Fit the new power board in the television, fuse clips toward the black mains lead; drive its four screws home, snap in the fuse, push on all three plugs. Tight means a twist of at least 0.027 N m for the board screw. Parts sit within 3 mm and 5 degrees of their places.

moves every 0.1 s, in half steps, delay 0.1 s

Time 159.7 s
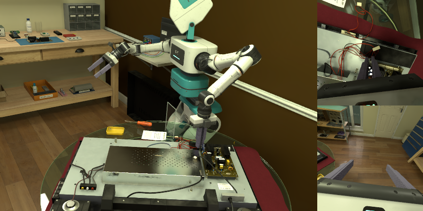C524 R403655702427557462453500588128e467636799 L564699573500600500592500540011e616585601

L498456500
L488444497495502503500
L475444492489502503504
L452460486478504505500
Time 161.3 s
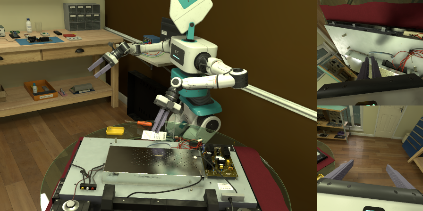C524 R403655702427557462453500588128e467636799 L502681573460579454586550509010e602620587

L410500539504510507500e429646505
L402500552507512506500e408618512
L407504559512512501500
L412506563516512496500
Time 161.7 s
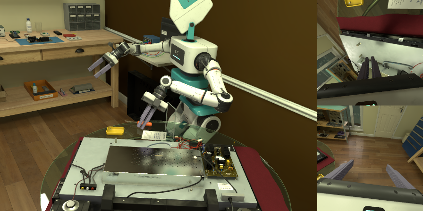C524 R403655702427557462453500588128e467636799 L482681583454580462585552506010e583646589

L416506565516510492500
L418510570517510490500
L424516574518510486500
L432524576517510480500
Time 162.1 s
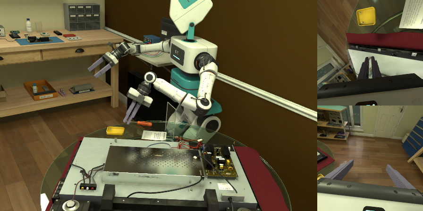C524 R403655702427557462453500588128e467636799 L464684599459588477590543506010e558653596

L437530579516508477500e395506550
L443536581516508477500e402502556
L448542578515508475500e411494560
L452550577513506474500e416488564
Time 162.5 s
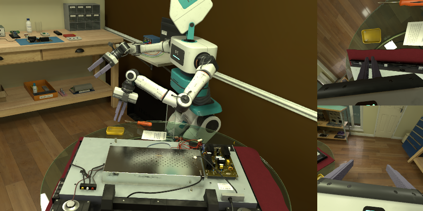C524 R403655702427557462453500588128e467636799 L451692616477597490597524504010e536653608

L458556576511506474500e420488571
L462558571511506474500
L466558564510504478500
L476554548506502485500
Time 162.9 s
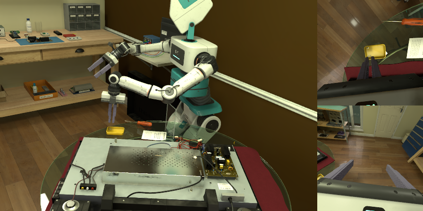C524 R403655702427557462453500588128e467636799 L443704632497600499600503501010e519648625

L488544522501502494500
L495530503
hold
hold
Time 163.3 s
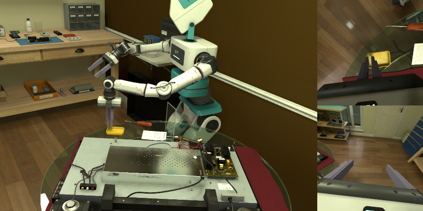C524 R403655702427557462453500588128e467636799 L441711635500600500600500500010e516648630

L500500500
hold
hold
hold
hold
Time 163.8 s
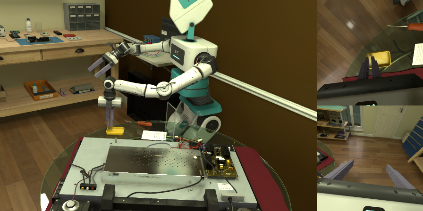C524 R403655702427557462453500588128e467636799 L441711635500600500600500500010e516649630

hold
L504506491500500498500
L508512484
L508516485
L503518495
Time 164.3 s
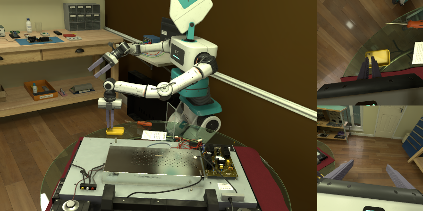C524 R403655702427557462453500588128e467636799 L442713633500600500600500500010e517649629

L502518499
L500518500
L498514500
L497508503
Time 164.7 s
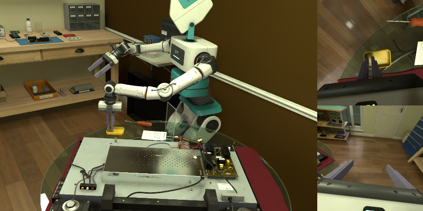C524 R403655702427557462453500588128e467636799 L443717633500600500600500500010e517650629

L499504504
L497502503
hold
L500498502
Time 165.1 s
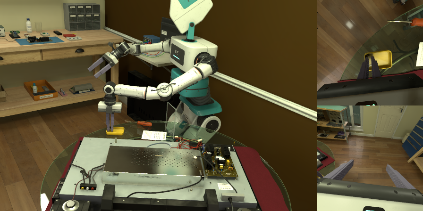C524 R403655702427557462453500588128e467636799 L442718633500600500600500500010e517650630

hold
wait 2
L500500502
L499500504
L499500504
